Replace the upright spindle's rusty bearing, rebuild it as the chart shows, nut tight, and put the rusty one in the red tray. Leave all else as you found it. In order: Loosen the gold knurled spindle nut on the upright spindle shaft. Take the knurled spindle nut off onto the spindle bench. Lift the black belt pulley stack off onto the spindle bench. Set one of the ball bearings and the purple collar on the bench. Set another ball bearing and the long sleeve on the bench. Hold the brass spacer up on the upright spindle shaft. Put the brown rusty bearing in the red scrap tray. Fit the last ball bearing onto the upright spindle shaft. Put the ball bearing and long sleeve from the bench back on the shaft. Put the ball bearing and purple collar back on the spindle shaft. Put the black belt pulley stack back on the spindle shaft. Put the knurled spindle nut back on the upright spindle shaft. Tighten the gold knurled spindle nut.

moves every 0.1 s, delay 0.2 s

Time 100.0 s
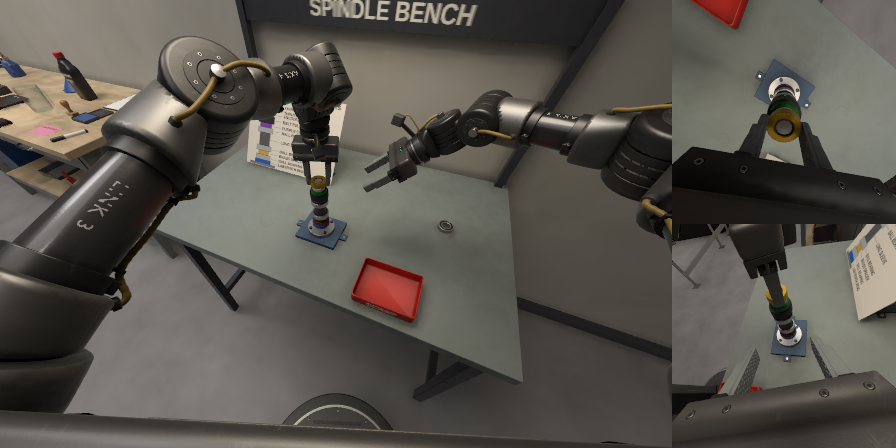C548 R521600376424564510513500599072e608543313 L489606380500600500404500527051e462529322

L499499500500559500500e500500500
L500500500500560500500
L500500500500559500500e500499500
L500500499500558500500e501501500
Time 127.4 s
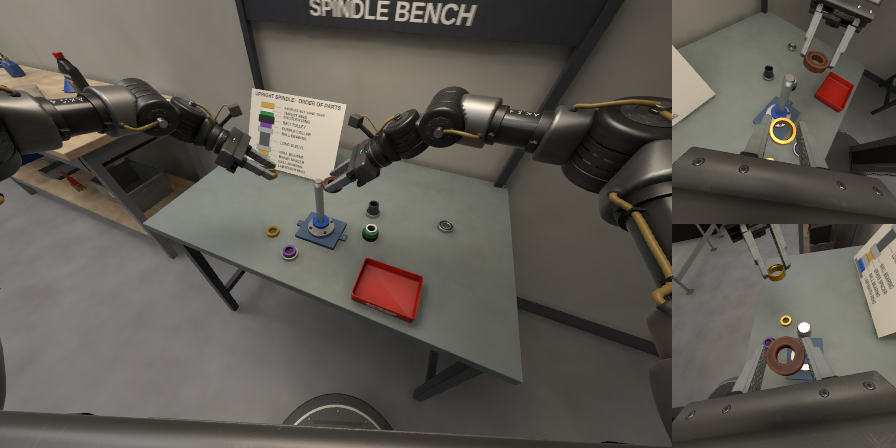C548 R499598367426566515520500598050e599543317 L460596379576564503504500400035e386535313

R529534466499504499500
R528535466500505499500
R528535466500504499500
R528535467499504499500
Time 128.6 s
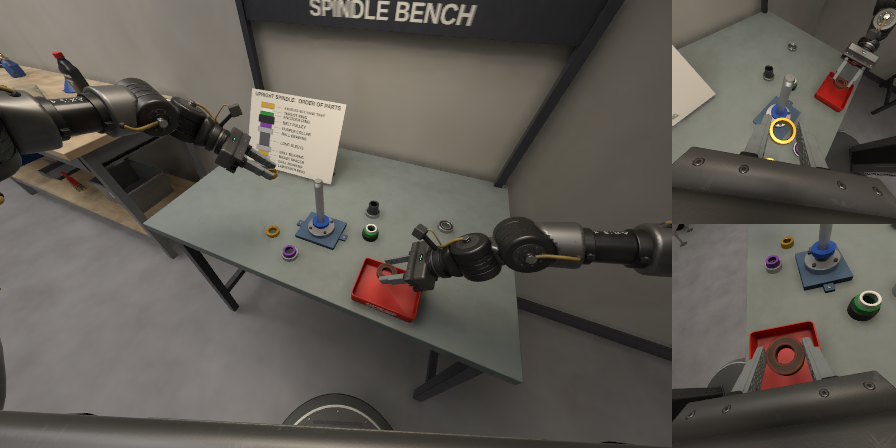C548 R533638327432568528537500593050e636567291 L460596379576564503504500400035e386535313

hold
hold
R500507499
R500515498
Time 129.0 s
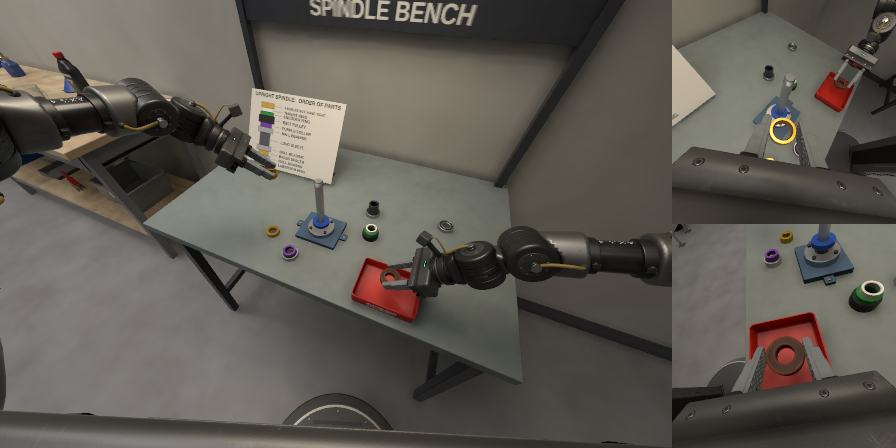C548 R535639326432568528538500592050e638569289 L460596379576564503504500400035e386535313

R501525498
R501530498
R501526498
R500517498500500500518
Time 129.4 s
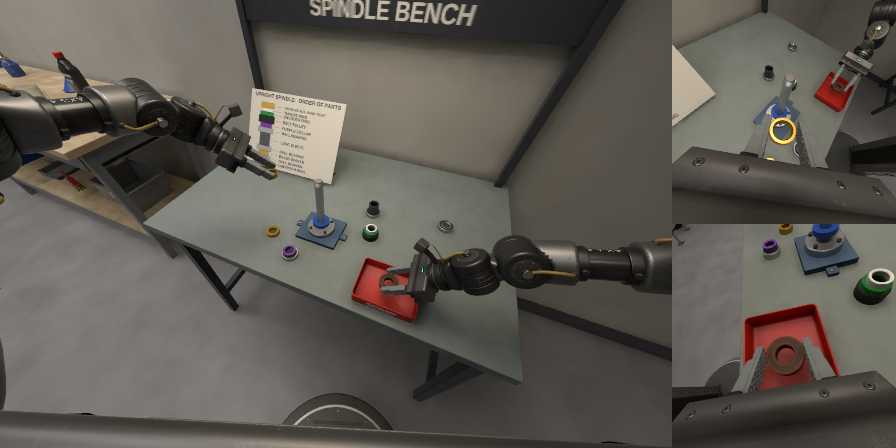C548 R535647325432568528538500592050e637573289 L460596379576564503504500400035e386535313

hold
R500501499
hold
hold
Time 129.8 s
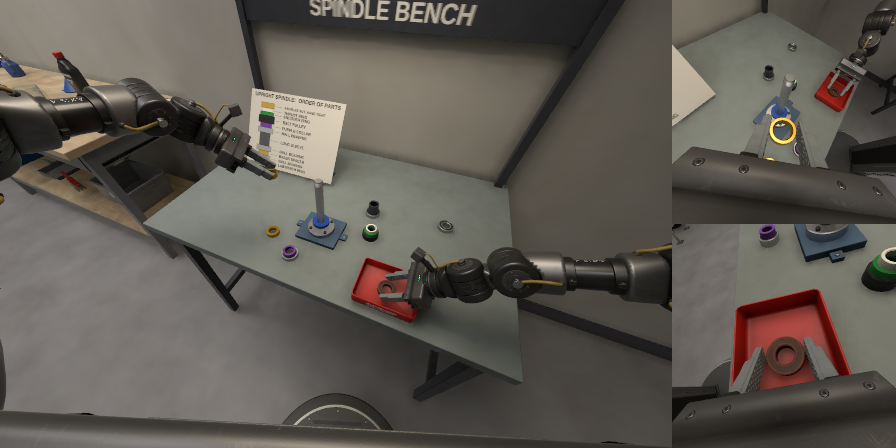C548 R535653325432568528538500592061e636578288 L460596379576564503504500400035e386535313

hold
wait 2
R500492500
R500484500
R500474500e504482502
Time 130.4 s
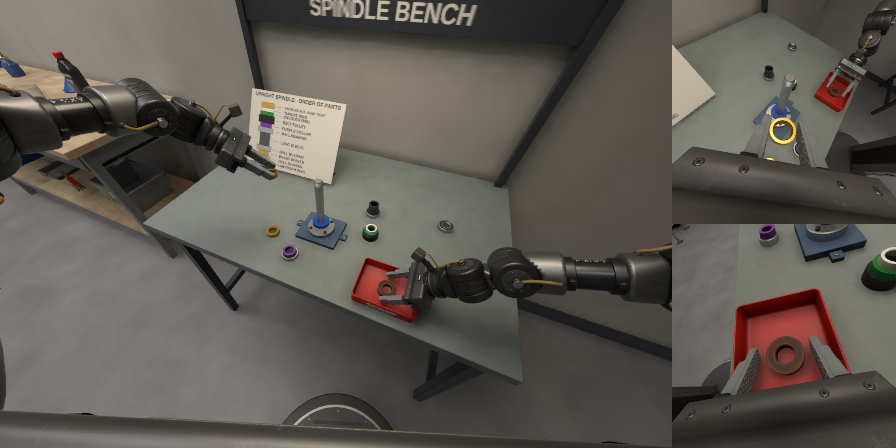C548 R535652325432568528538500592068e636578288 L460596379576564503504500400035e386535313

R502468502500500500506e505476502
R511472511
R521482521
R531494532500500501500
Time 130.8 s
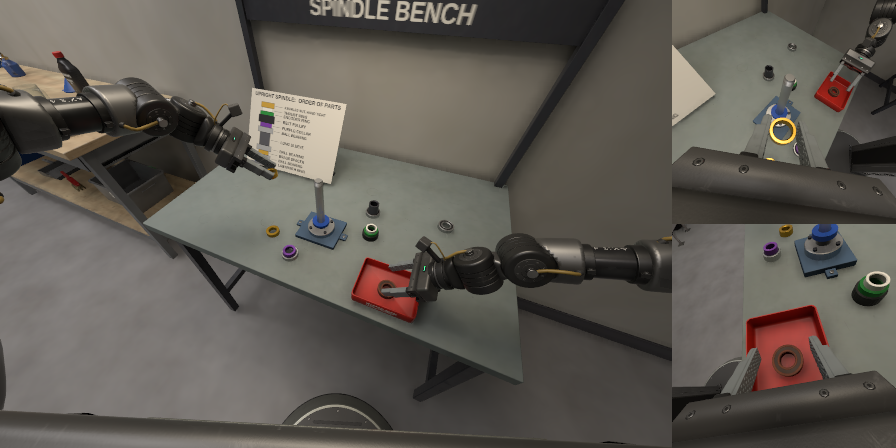C548 R537641326432568528538500592074e639569288 L460596379576564503504500400035e386535313

R538501538
R541505541
R541506541501500501500
R540507540
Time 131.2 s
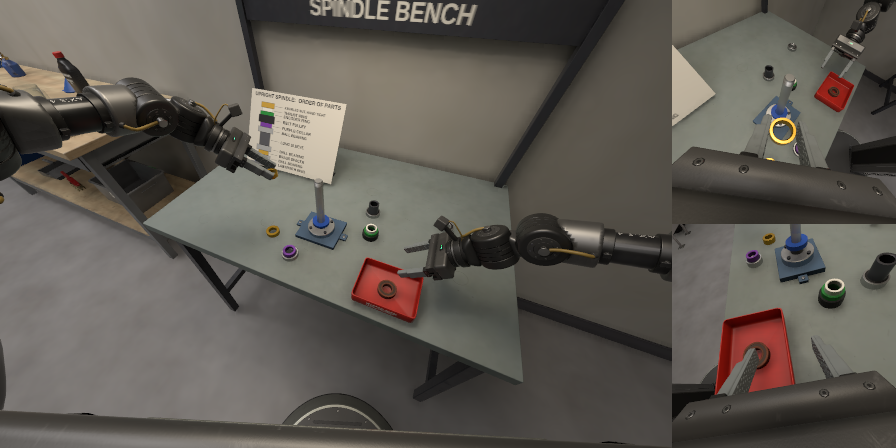C548 R549640339432567528538500592074e641566285 L460596379576564503504500400035e386535313

R541507541501501501500e495498507
R541507542
R541507541500500501500
R541508541500500501500
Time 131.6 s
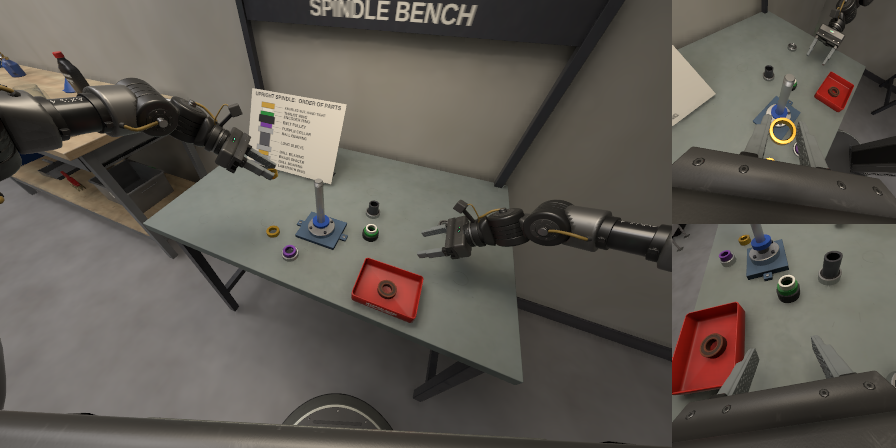C548 R566643356430566529538500592074e641566286 L460596379576564503504500400035e386535313

R540508541
R539507540501501500500
R536506537
R528504528501500500500
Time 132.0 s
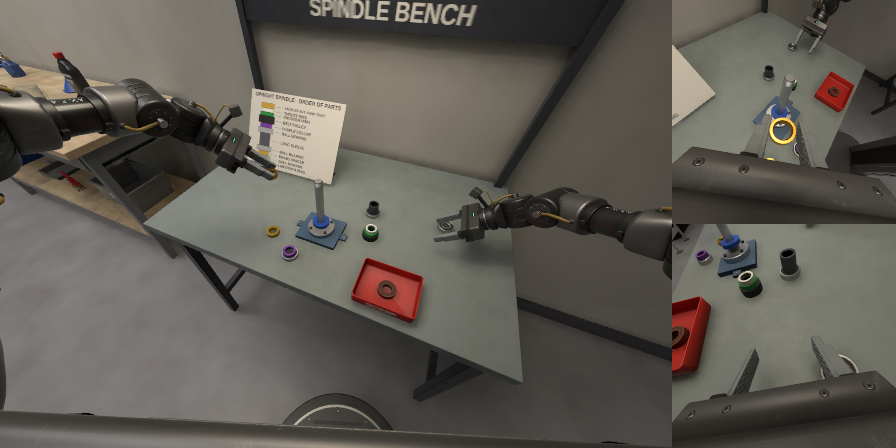C548 R583646373429565528538501593074e635568293 L460596379576564503504500400035e386535313

R518503518
R508502509
hold
hold
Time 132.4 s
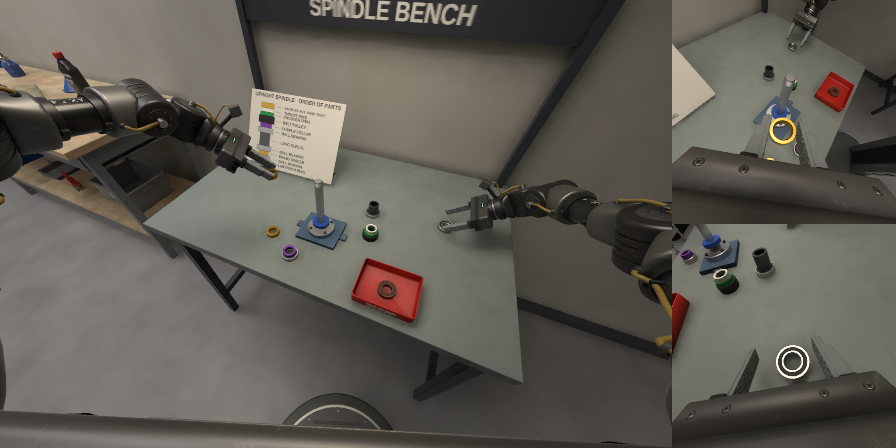C548 R593647383429564529538500593074e624572301 L460596379576564503504500400035e386535312

hold
R501504500
R502509501
R502514501
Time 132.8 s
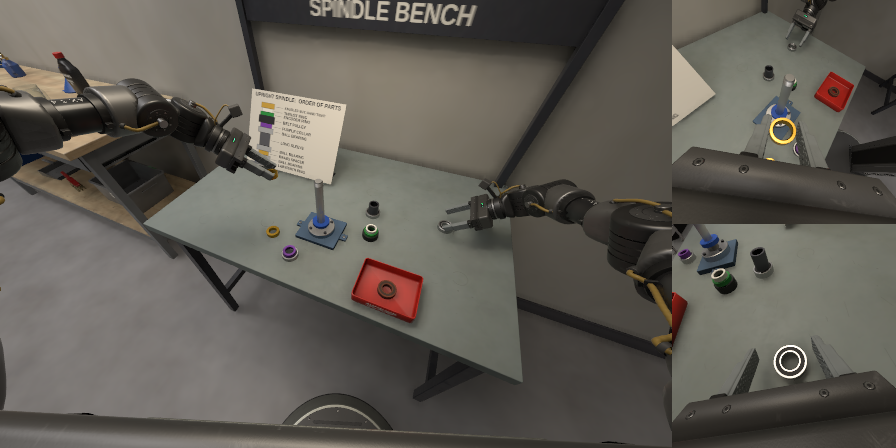C548 R593648383429564529538500593074e623573302 L460596379576564503504500400035e386535313

R502515501
R501512500
R501508500
hold
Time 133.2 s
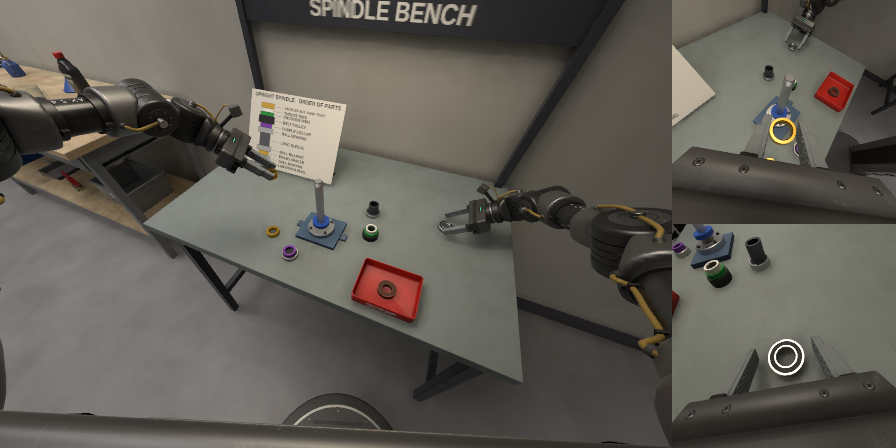C548 R594653384429564529538500593074e620577303 L460596379576564503504500400035e386535313

R500501500
hold
R500500499500500500466
R500501500
hold
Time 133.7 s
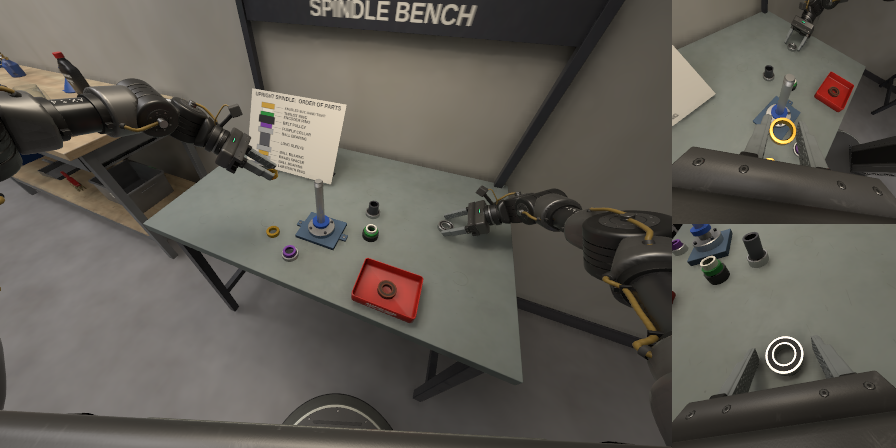C548 R594655384429564529538500593074e619579304 L460596379576564503504500400035e386535313

hold
hold
hold
hold
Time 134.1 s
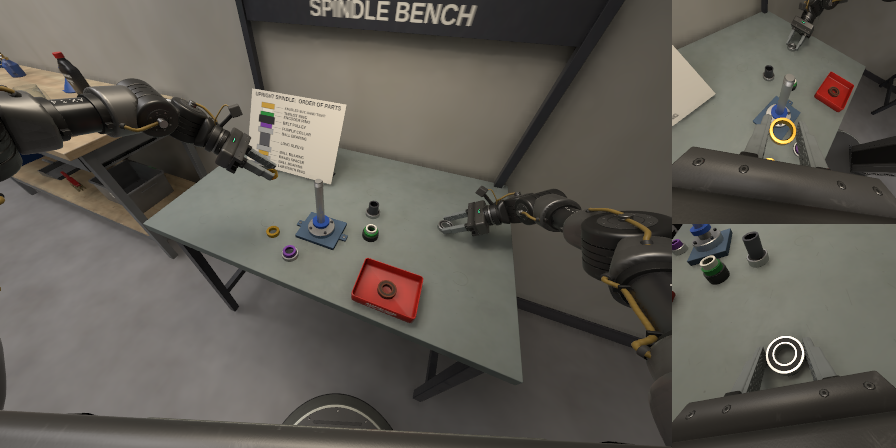C548 R594655384429564529538500593051e618579304 L460596379576564503504500400035e386535313

hold
R500493499
R499485499
R495475500
R488468499
R475465499500498500500
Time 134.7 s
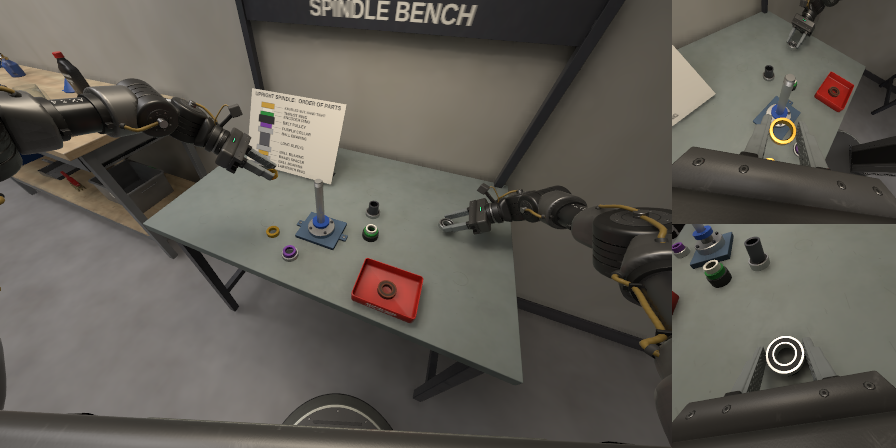C548 R593650384429565529538500592051e622574302 L460596379576564503504500400035e386535312

R463466498500497500500
R454469498500496500500
R453472498500497500500
R451472498500496501500
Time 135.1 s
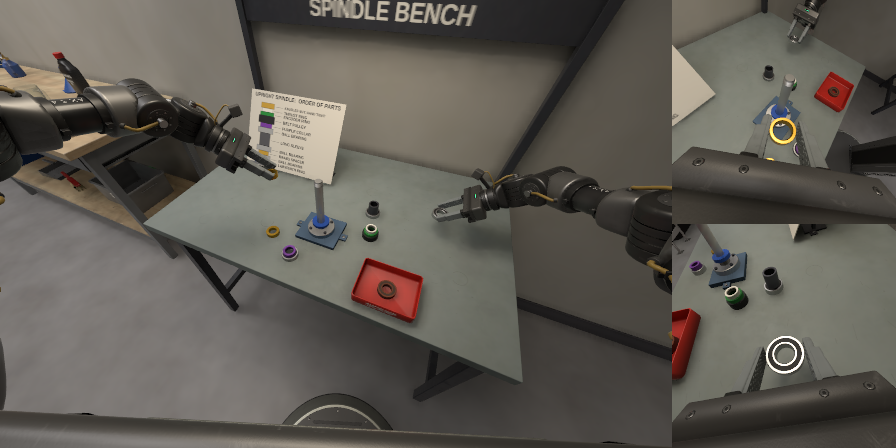C548 R582638383429565527536500593051e626566302 L460596379576564503504500400035e386535313

R452473498500496500500
R452473498500496500500
R451473498500497500500
R452473498500497500500
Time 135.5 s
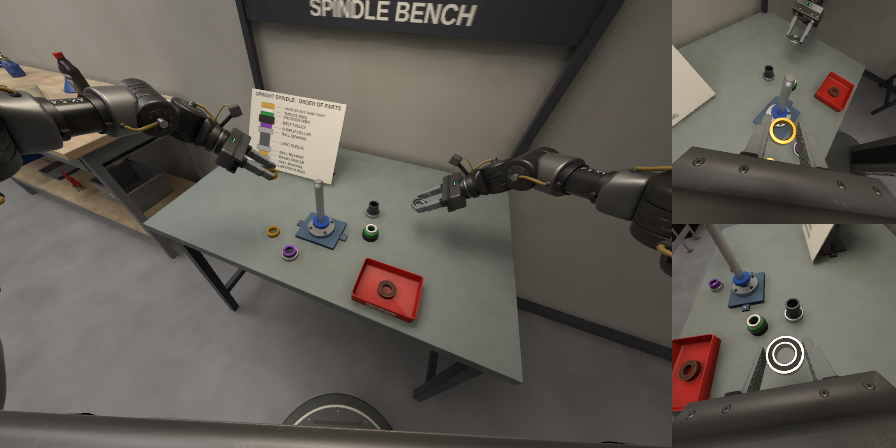C548 R563627383428565524531500595051e624559304 L460596379576564503504500400035e386535313

R451473498500496500500
R452473498500496500500
R452474498500497500500
R451473498500497501500
